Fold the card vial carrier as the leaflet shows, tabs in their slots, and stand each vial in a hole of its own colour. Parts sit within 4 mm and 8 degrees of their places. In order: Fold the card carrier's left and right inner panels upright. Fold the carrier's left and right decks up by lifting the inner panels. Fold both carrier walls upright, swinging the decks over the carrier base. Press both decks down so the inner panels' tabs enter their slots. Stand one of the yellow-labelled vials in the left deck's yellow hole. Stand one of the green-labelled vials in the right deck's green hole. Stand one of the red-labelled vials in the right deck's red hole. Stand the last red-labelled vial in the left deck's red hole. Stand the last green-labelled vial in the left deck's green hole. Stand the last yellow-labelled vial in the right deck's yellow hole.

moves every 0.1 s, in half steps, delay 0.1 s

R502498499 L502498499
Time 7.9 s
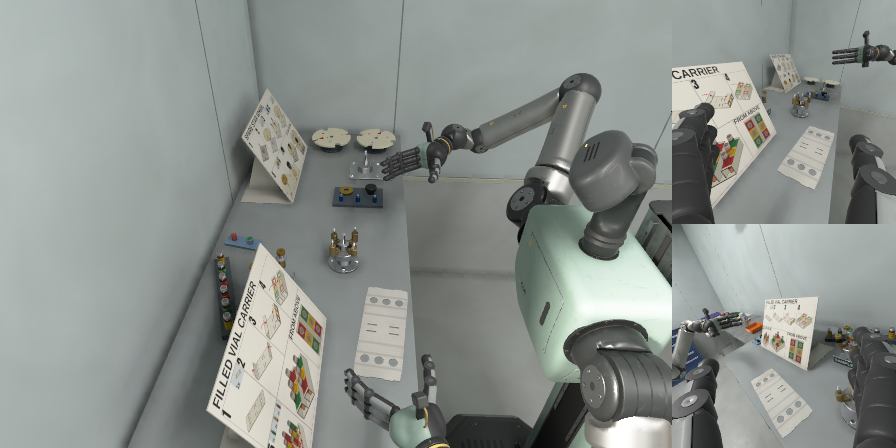C538 R549661512434508425428522566126t500425645i523574647m500574647r477574647e658615534 L523678371469507595595501531126t500576645i523426647m500426647r477426647e600722292

R502496499 L502496499
R503488498e500490500 L503490498e500490500
R504478500e500478500 L504480500e503480501
R504470500e498470501 L504470500e503470501
R502462499e498464501 L502462499e500462500
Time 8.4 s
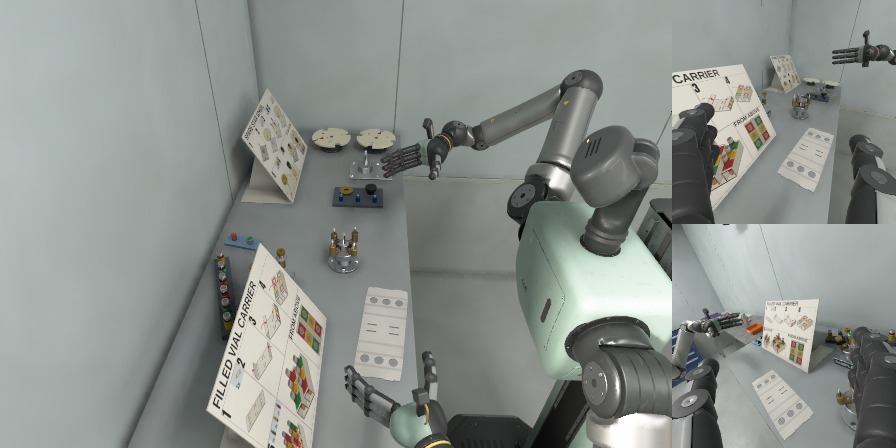C538 R549657512434508425428522566126t500425645i523574647m500574647r477574647e658611534 L523673371469507595595501531126t500576645i523426647m500426647r477426647e600718292

R502456499e500460500 L502454499e497458499
R502446499e503458498 L502446499e493454497
R502448499e505458497 L502448499e494454499
R503454498e500458500 L503454498e500458500
R503458498e498458501 L502458499e501460502
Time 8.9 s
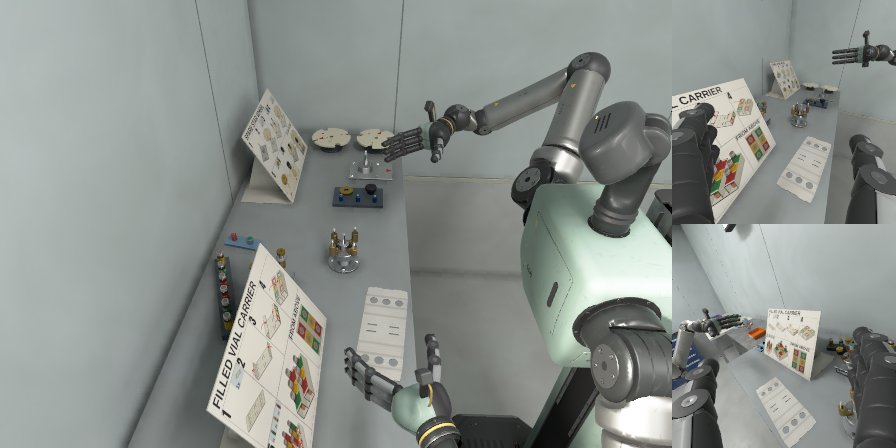C538 R549644512434508425428522566126t500425645i523574647m500574647r477574647e658599533 L523660371469507595595501531126t500576645i523426647m500426647r477426647e599706291

R502458499e498458501 L502460499e501460502
R502458499e498458501 L502458499e500458500
R502456499e500460500 L503456501e500458500
R504454500e502458499 L504454500e500458500
R504458500e500460500 L503460498e503460501
